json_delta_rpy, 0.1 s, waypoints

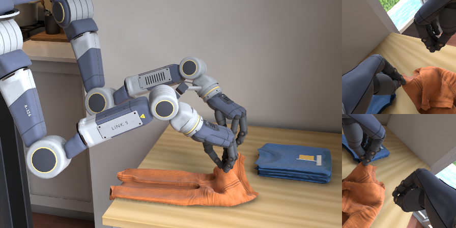R 604 -79 129, 14 14 -98, 92 34 18, 0, tips 14 43 123, 22 52 126, 4 50 125, -13 51 122, -28 53 109. L 607 49 129, 14 -15 -98, -92 35 -18, 0, tips 12 -51 121, 21 -47 125, 4 -53 126, -13 -47 122, -27 -49 109. Base. Camera 789 -1219 707, -25 90 -36, 96 26 -1

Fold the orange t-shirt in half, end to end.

{"right": {"position": {"x": 5.7, "y": -0.1, "z": -3.6}, "grip": 0.01, "thumb": {"thumb_x": 0.0, "thumb_y": -8.0, "thumb_z": 1.0}, "index": {"index_x": 1.0, "index_y": 8.0, "index_z": 1.0}, "middle": {"middle_x": 0.0, "middle_y": 7.0, "middle_z": 0.0}, "ring": {"ring_x": 0.0, "ring_y": 8.0, "ring_z": 0.0}, "little": {"little_x": -1.0, "little_y": 9.0, "little_z": 2.0}}, "left": {"position": {"x": 17.7, "y": 0.5, "z": -11.6}, "rotation": {"roll": -0.1, "pitch": 0.3, "yaw": -0.1}, "thumb": {"thumb_x": 6.8, "thumb_y": -21.3, "thumb_z": -11.4}, "index": {"index_x": -2.0, "index_y": 14.1, "index_z": -6.3}, "middle": {"middle_x": 0.8, "middle_y": 10.5, "middle_z": -5.0}, "ring": {"ring_x": 0.0, "ring_y": -0.8, "ring_z": 0.0}, "little": {"little_x": -0.1, "little_y": -0.3, "little_z": 0.0}}, "base": {"forward": 0.0, "left": -0.3, "turn_left": 0.0}}
